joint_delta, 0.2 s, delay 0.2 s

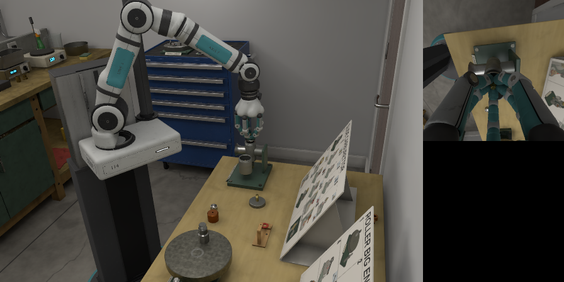R joints -62 18 109 0 53 86, 292 439 162, 0 0 -100, 91 -41 0, 8, tips 0 -13 147, 13 -4 146, 7 9 147, -7 9 147, -12 -4 146. Torso joints 675. Base. Camera 1330 -375 831, -75 47 -46, 56 83 -7

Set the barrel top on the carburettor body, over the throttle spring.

R501506505500488499492t500509495i491503495m492490493r508489492l512503493
